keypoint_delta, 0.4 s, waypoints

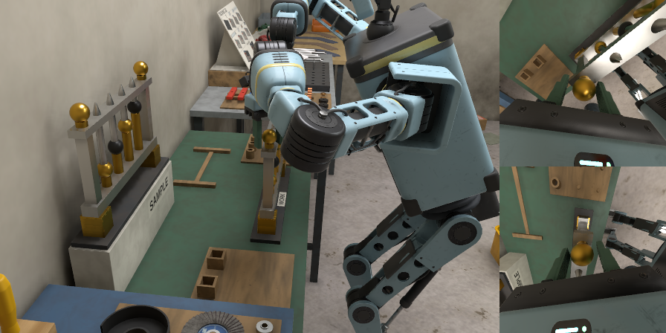R 98 451 1415, 0 100 0, 98 0 21, 50. L 49 454 1080, 1 100 1, 87 -1 49, 50. Base. Camera 718, 0 44 90, 100 0 0

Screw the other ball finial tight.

R499500500511500478493500523 L501500500481500520516500479 B500500500
